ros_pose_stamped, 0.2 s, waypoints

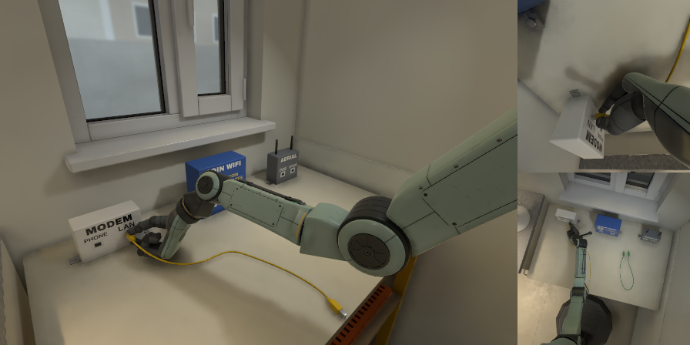R 727 398 42, 62 78 -13, -25 4 -97, 0, tips 18 42 148, 22 69 150, 8 54 75, -14 52 68. Base. Camera 102 434 472, 77 -49 -40, -53 -85 3
pose: {position: {x: 0.7273, y: 0.3982, z: 0.0421}, orientation: {x: -0.678, y: 0.326, z: -0.146, w: 0.642}}
gripper: {position: 0.0000}
thumb: {thumb_x: 0.0178, thumb_y: 0.0423, thumb_z: 0.1485}
index: {index_x: 0.0215, index_y: 0.0688, index_z: 0.1504}
middle: {middle_x: 0.0084, middle_y: 0.0538, middle_z: 0.0754}
ring: {ring_x: -0.0141, ring_y: 0.0518, ring_z: 0.0675}
base: {forward: 0.0000, left: 0.0000, turn_left: 0.000}

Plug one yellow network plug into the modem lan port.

pose: {position: {x: 0.7301, y: 0.3993, z: 0.0424}, orientation: {x: -0.678, y: 0.326, z: -0.147, w: 0.642}}
gripper: {position: 0.0006}
thumb: {thumb_x: 0.0207, thumb_y: 0.0573, thumb_z: 0.1435}
index: {index_x: 0.0245, index_y: 0.0518, index_z: 0.1444}
middle: {middle_x: 0.0084, middle_y: 0.0538, middle_z: 0.0753}
ring: {ring_x: -0.0142, ring_y: 0.0519, ring_z: 0.0676}
base: {forward: 0.0002, left: 0.0000, turn_left: 0.000}
